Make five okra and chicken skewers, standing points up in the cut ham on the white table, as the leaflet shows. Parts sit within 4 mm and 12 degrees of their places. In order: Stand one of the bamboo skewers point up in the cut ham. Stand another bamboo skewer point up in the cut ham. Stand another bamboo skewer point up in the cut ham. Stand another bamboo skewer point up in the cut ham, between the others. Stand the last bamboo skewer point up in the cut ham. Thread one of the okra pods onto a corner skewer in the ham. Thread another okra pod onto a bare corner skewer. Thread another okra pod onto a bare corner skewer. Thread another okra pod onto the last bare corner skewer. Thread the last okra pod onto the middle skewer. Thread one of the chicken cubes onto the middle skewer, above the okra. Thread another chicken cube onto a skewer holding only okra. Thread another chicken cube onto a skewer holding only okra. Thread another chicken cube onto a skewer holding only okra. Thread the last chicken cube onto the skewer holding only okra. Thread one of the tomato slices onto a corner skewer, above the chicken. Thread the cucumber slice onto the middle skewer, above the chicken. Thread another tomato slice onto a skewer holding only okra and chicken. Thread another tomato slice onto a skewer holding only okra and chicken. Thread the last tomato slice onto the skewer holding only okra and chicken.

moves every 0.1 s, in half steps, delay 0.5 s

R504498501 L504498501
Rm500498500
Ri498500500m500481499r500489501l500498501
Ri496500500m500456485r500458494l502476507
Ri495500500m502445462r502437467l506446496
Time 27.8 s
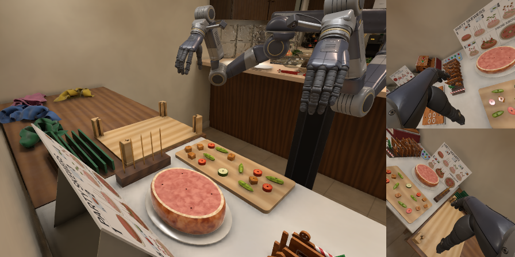C526 R500542486500600500448500415096t515488623i521606624m504606625r487607622l472604602e533558539 L571540378500600500552500585096t515512623i521394624m504394625r487393622l472396602e625552418

Rm502460457r503450448l507439468
Ri498500500m502483470l505462455
Rl501489465
Rm500499494l500500486
Rm500500495r500501495l501500495
Rl501501497 Lm500502500
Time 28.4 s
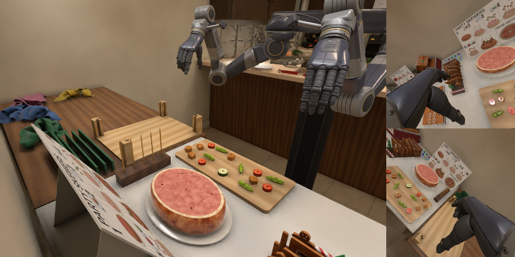C526 R500542486500600500448500415076t515488623i517605624m505552599r488549602l476562605e533558539 L571540378500600500552500585096t515512623i521394624m504394625r487393622l472396602e625552418

Rr500500498l501501499 Li498500500m500519499r500511501l500502501
Rr500500499l500501499 Li496500500m500544485r500542494l502524507
Li495500500m501555462r502563467l506554496
Lm502540457r503550448l507561468
Li498500500m502517470l505538455
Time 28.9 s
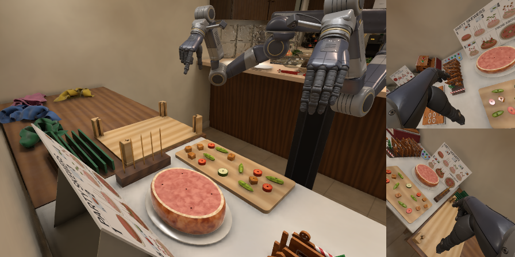C526 R500542486500600500448500415072t515488623i515605624m506543576r490540569l479538562e533558539 L571540378500600500552500585096t515512623i521394624m504394625r487393622l472396602e625552418

Lm501504488l501511465
Lm500501494l500500486
Lm500500495r500500498l501500496
Lr500499496l501499497 B504499496
Ll500499497 B513498486
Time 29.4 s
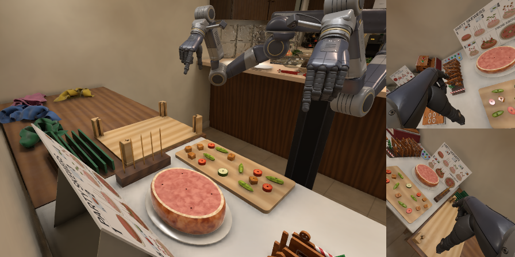C526 R500542486500600500448500415072t515488623i515606624m506544574r490540566l479539560e533558539 L571540378500600500552500585073t515512623i516396624m505453591r489457590l477451597e625552418

Lr500500498l500499498 B525495474
Lr500500499 B536492463
B543491455
B546490452
B545490453
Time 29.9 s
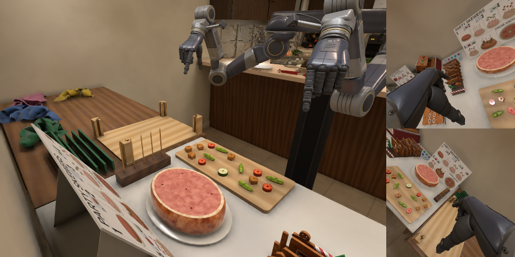C526 R499542487500600500447500415072t515488623i515606624m506544574r490540566l479539560e532558539 L569540378500600500553500585072t515512623i515394624m506456575r490460568l479462561e621552416

B541491458
B532493466
B521495477
B509498490
hold
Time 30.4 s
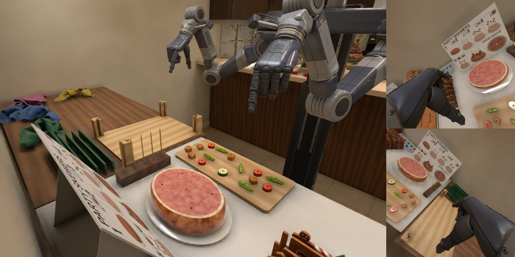C526 R484543493500600500436501423072t515488623i515606624m506544574r490540566l479539560e525558541 L538540376501600500564499577072t515512623i515394624m506456574r490460566l479461560e598552407

hold
hold
hold
hold
hold
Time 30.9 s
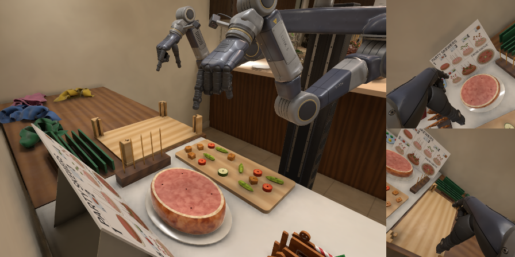C526 R473543501501600500428500431072t515488623i515606624m506544574r490540566l479539560e519558544 L513540378501600500572499569072t515512623i515394624m506456574r490460566l479461560e576552403

hold
hold
hold
hold
R503500499
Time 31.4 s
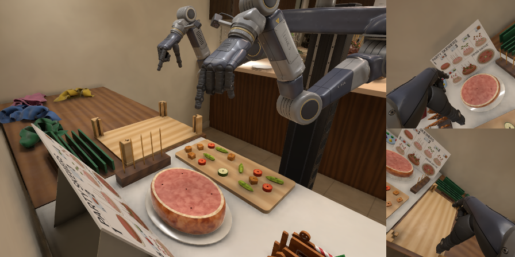C526 R473543501501600500428500431072t515488623i515606624m506544574r490540566l479539560e519558543 L514540378501600500572500569072t515512623i515394624m506456574r490460566l479461560e577552403

R503500499e509498499 L503500499e506498502
Re514496497 Le509494504
Re517494496 Le511492504
Re517496496 Le511494504
Re515494495 Le509492504
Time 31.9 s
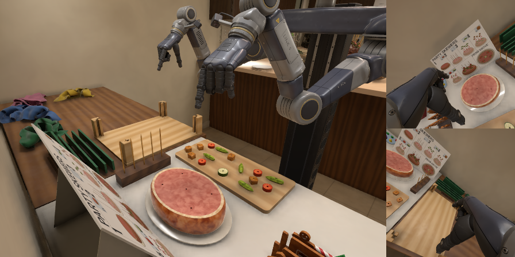C526 R474542501500600500428500431072t515488623i515606624m506544574r490540566l479539560e519558543 L515540378500600500572500569072t515512623i515394624m506456574r490460566l479461560e577552403

R502498501e510494495 L502498501e507492503
hold
hold
hold
hold
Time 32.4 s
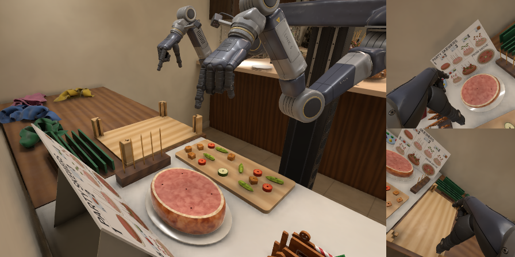C526 R474542501500600500428500431072t515488623i515606624m506544574r490540566l479539560e523556543 L515540378500600500572500569072t515512623i515394624m506456574r490460566l479461560e579550403

L504498500
hold
R503496499
R501492496499500502500
R498486493498500506500
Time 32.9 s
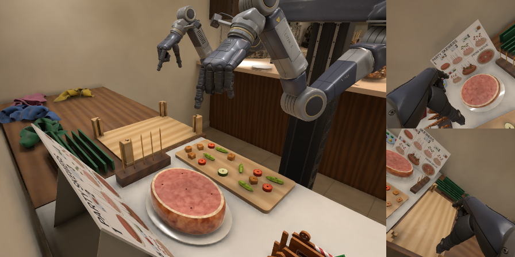C526 R474542501500600500428500431072t515488623i515606624m506544574r490540566l479539560e524556542 L514540378500600500572500569072t515512623i515394624m506456574r490460566l479461560e580550404

R496478488496500511500e489502483
R491472484493502512500e484504475
R489464479490502515500e481502471
R488456476488502519500e478502468
R488452476488502521500e474502460
R488446474483504521500e474502456
R489440472481506523500e474502450
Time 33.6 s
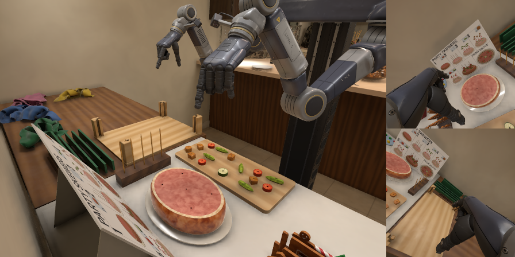C526 R472539499495600498428495431072t515488623i515606624m506544574r490540566l479539560e522556539 L514540378500600500572500569072t515512623i515394624m506456574r490460566l479461560e580550404

R491436473478506524500e473500443
R494434476474506524500e477502438
R494434481472508524500e479502430
R495436485469510520500e481500425
R498440489465510519500e485500420
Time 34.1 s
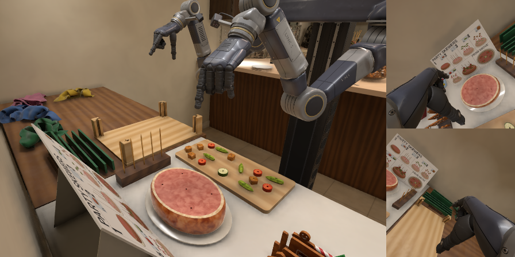C526 R467528492478597487429475435072t515488623i515606624m506544574r490540566l479539560e516556531 L514540378500600500572500569072t515512623i515394624m506456574r490460566l479461560e580550404

R500446494464512516500e491500417
R500456500462512511500e496500413
R500466506460514509500e503498412
R498478510460514504500e511498410
R496492511460514498500e517496410
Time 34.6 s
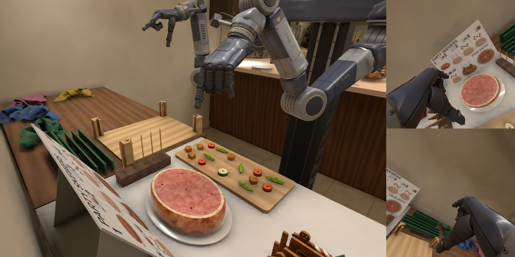C526 R464509485457583466433445450072t515488623i515606624m506544574r490540566l479539560e509556513 L514540378500600500572500569072t515512623i515394624m506456574r490460566l479461560e580550404

R490508509460514491500e524492409
R484522503463512486500e529488406
R482536491467508481500e535484406
R482550480468506477500e543482409
R483566472472504472500e548480413
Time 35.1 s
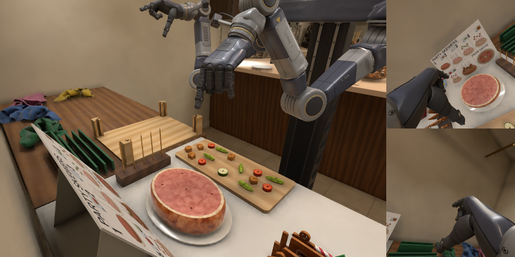C526 R462497485443559443435425488072t515488623i515606624m506544574r490540566l479539560e510555484 L514540378500600500572500569072t515512623i515394624m506456574r490460566l479461560e580550404

R487576461477502470500e554478420
R495580451482498468500e556474425
R502582443486496469500e559474435
R508584434490494470500e563476440
R514584428494492470500e562476449
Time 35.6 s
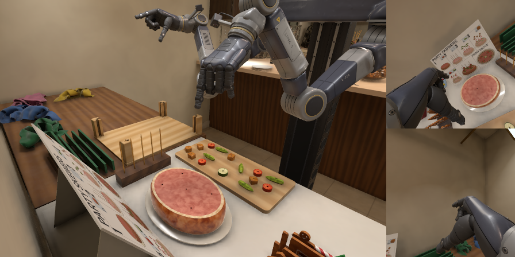C526 R456507483447546429423439518072t515488623i515606624m506544574r490540566l479539560e520550459 L514540378500600500572500569072t515512623i515394624m506456574r490460566l479461560e580550404

R523580427498488471500e559476456
R531576428501488475500e559476462
R536572432503488475500e557478468
R539566438502488477500e550480476
R539558446503488482500e544482480
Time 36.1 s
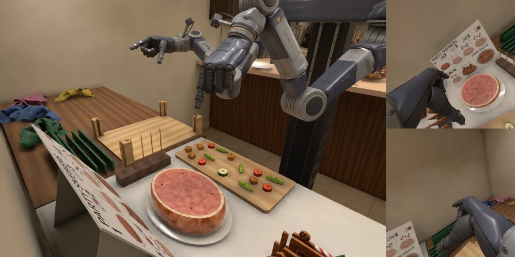C526 R456529469461547421410464523072t515488623i515606624m506544574r490540566l479539560e533545443 L514540378500600500572500569072t515512623i515394624m506456574r490460566l479461560e580550404

R539548453504488484500e537486486
R534540461503490486500e532488489
R528530472504492489500e524490492
R520520480503494493500e517494496
R512510490e510496497
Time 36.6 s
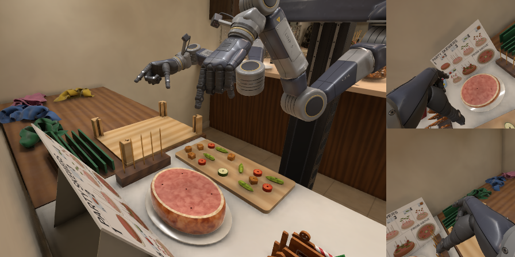C526 R464550449483553417401488513072t515488623i515606624m506544574r490540566l479539560e549539433 L515540378500600500572500569072t515512623i515394624m506456574r490460566l479461560e580550404

R505502498
hold
hold
hold
R504498501
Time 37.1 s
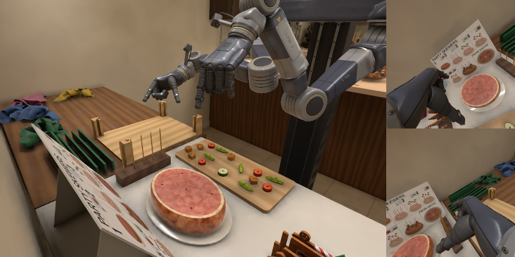C526 R473562439497557418400500504072t515488623i515606624m506544574r490540566l479539560e558535430 L515540378500600500572500569072t515512623i515394624m506456574r490460566l479461560e580550404

R506496502
hold
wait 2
R501508496494504500500t500508502i500492502 L513500494500508504500t500492502i500508502
R504518491487510501500t500512501i500489501 L525502484500516506500t500488501i500511501
R508528486480516503500t500512501i500488501 L540506474501522509500t500488501i500512501
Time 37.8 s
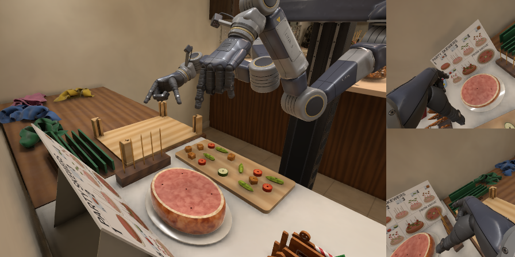C526 R474562439497557418400500504072t515488623i515606624m506544574r490540566l479539560e558535430 L515540378500600500572500569072t515512623i515394624m506456574r490460566l479461560e580550404

R507536488475522503500t500510498i500489494 L546508468502528511500t500490498i500511494
R506544489473524505500t500509493i500488487 L549512465503532514500t500491493i500513487
R505546491473524505500t500512486i500488483 L549516465503534514500t500488486i500512483
R505546491474524507500t501510484i501490488e525502501 L547520466504534512500t501490484i501510488
R505546491473524509500t501511489i501490495e521504501 L544524468507534511500t501489489i501510495
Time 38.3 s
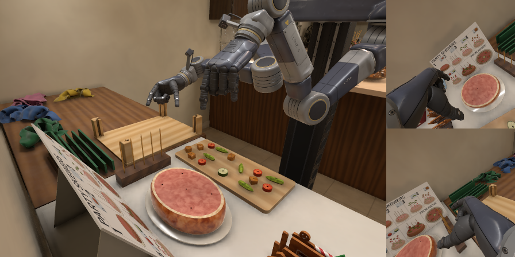C526 R474565437491549413401500511055t515499625i515594625m506544574r490540566l479539560e562535430 L519541375496600500579503561055t515501625i515406625m506456574r490460566l479461560e584554401

R505548493473524509500t501512495i501490499e514510503 L541528471507532511500t501488495i501510499
R505546493475524510500t501510498i502488500e520524510 L538528474505530510500t501490498i501505500
R505544493476522512500t501510499i501492500e528536517 L529522481505524508500t500497499i500503500
R506540496477520510500e523538519 L519516490504516506500i500501500
R503532499482518508500i500497500e514528514 L510510497
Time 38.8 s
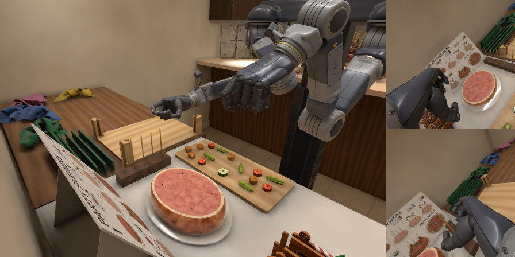C526 R474576434470526408405500531030t516515610i516576608m506544574r490540566l479539560e570536430 L530545366486599506593511536030t516485610i516424608m506456574r490460566l479461560e592561397

R502522501489512507500t499500500i500498499e505518508 Lt500500501
R502510501494506504500t500501498i501492497m500500498r500500498l500500498e500510504 Lt501497499i501505498m500500499r500500499l500500499
R502502501497502501500t500502500i500499500m501500500r499500500l500500499 Lt500497500i500501500m500499500l500499500
Rt501503499i501497499m501500500r500500499 Lt500496499i500503499m500500499l500500499
Rt501509497i501493497m500500498r500501498l500501498 Lt500499500i499498501m500500501l500500501
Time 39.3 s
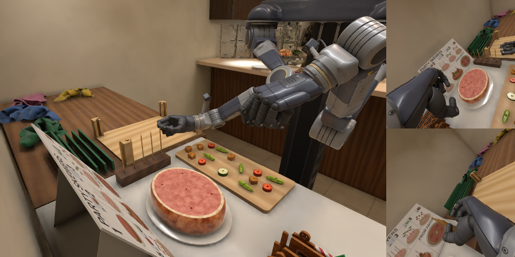C526 R474587432450502413413500550009t517529606i518564608m506543574r490540566l479539560e576543433 L538551361480597515597518515017t517476606i517432608m506456574r490460566l479461560e599566394

Rt500501500i500499500m499500501r500500501l500500501
Rt500499502i499504502
L501498503i500499500
L501496503
hold
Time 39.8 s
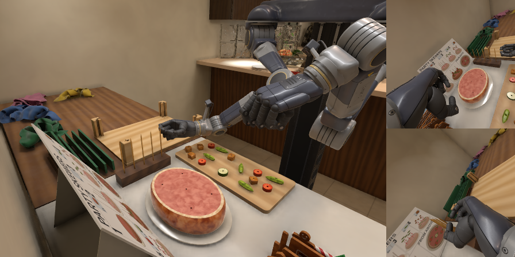C526 R474589432447497415415500553001t518534605i519557606m507543573r490540565l479539558e577546434 L538551360480597515597518515012t517473606i517434607m506456574r490460566l479461559e599566394

hold
hold
Re515514510
Re544540530
Re559556548
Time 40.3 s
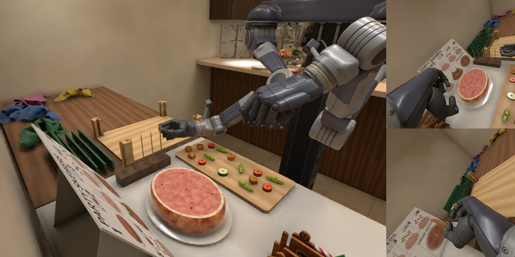C526 R474589432447497415415500553004t518533607i518561608m506543574r490540566l478539560e577546434 L538551361480597515597518515014t517473606i517432608m506456575r490460566l479461560e599566394

R501498503e557560558 L503498503
Re549558563
Re539554566
Re530550569
Re523548569
Re515542568
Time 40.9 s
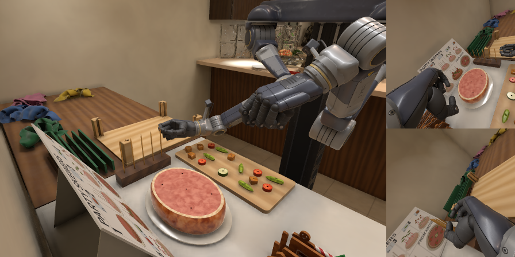C526 R474589432447497415415500553004t518533607i518561608m506543574r490540566l478539560e585553440 L538551361480597515597517515014t517473606i517432608m506456575r490460566l479461560e599566394

Re508536563
Re502530556
Re499520538
hold
hold
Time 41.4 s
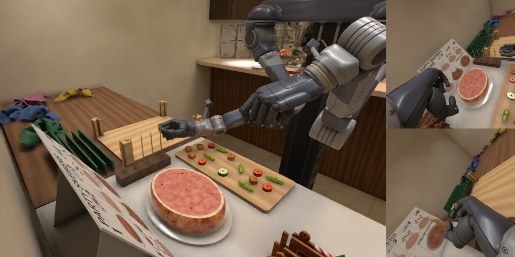C526 R474589432447497415415500553004t518533607i518561608m506543574r490540566l478539560e597571463 L538551361480597515597517515014t517473606i517432608m506456575r490460566l479461560e599566394

hold
R493492489
R485486477
R484490475
R487494478
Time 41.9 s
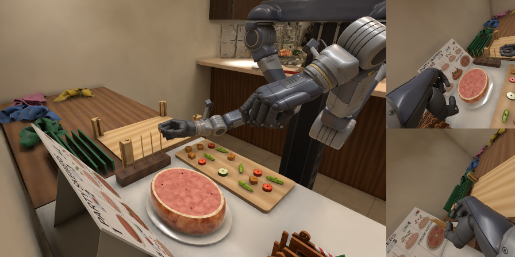C526 R474589432447497415415500553004t518533607i518561608m506543574r490540566l478539560e598575472 L538551361480597515597517515014t517473606i517432608m506456575r490460566l479461560e599566394

R494496487
R499496497
hold
hold
hold
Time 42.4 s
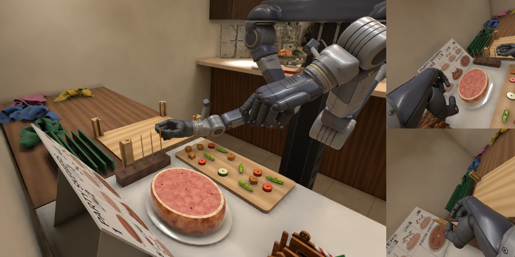C526 R471588427447497415415500553004t518533607i518561608m506543574r490540566l478539560e595575469 L538551361480597515597517515014t517473606i517432608m506456575r490460566l479461560e599566394

hold
R501500503
R500500504
hold
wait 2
Rt500505500i501495500
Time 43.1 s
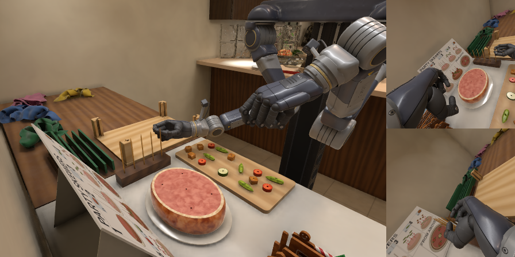C526 R470587425447497415415500553004t518533607i518561608m506543574r490540566l478539560e594575467 L538551361480597515597517515014t517473606i517432608m506456575r490460566l479461560e599566394

hold
Ri501495500
Ri500495500
Rt500501500i500495500
Rt500501500
Rt500504500
Rt500501499i500498499
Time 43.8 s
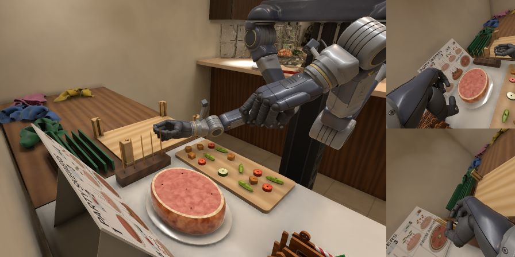C526 R470587426447497415415500553000t518537607i519557608m506543574r490540566l478539560e594575467 L538551361480597515597517515014t517473606i517432608m506456575r490460566l479461560e599566394

Rt500503497i501496497m500500498r500500498l501500498
Rt500504496i501494496m500500497r500500497
Rm500500497r500500497l501500497
Rm500500497r500500497
Rm500500497r500500497l501500497
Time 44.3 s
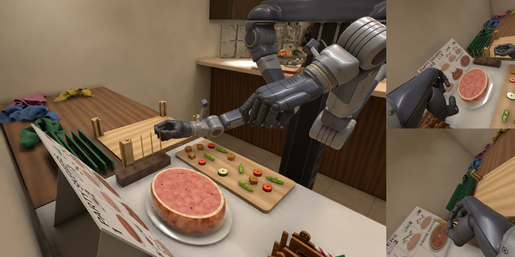C526 R470587426447497415415500553000t518539607i519553609m506543574r490540566l478539560e594575467 L538551361480597515597517515014t517473606i517432608m506456575r490460566l479461560e599566394

Rm500500497r500500497
Rm500500497r500500497l500500498
R501498503497500501500m500500497r500501497l500500498
R502496505495500502500
R502494505494500504500m500500497r500501498l500501498
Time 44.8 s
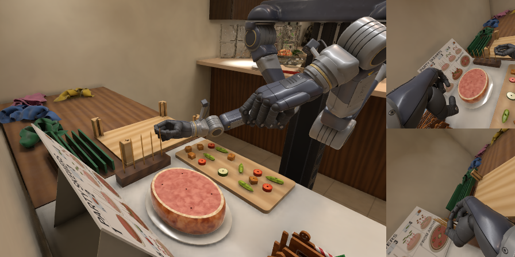C526 R470587426447497415415500553000t518538606i519552608m506543571r490540563l479539557e594575467 L538551361480597515597517515014t517473606i517432608m506456575r490460566l479461560e599566394

R503492503492500505500e497500497
R503490503492500505500
R501488503492500505500t501505498m500501499r500501499l500501499
R501488503491500507500
R501488503489500507500
